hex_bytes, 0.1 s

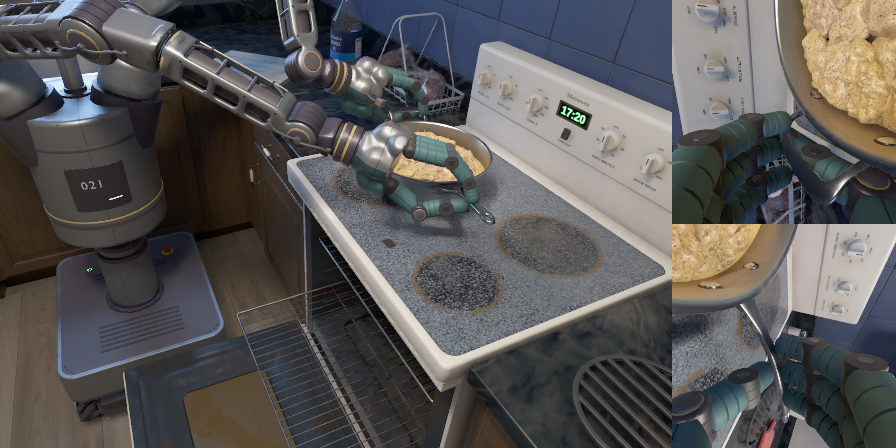R 267 536 843, 93 31 -21, 34 -93 11, 6, tips 0 -26 232, 37 2 230, 0 8 233, -37 10 233. L 226 543 1298, 85 42 31, -39 91 -15, 0, tips 0 16 232, 37 -4 230, 0 -13 233, -37 -2 229. Camera 1270, 1 59 81, 100 -2 0

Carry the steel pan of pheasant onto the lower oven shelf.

7FB81C7F4800800800FFF8008008008008008008008008008008008008007E67F180480A7FBFFF800800800800800800800800800800800800
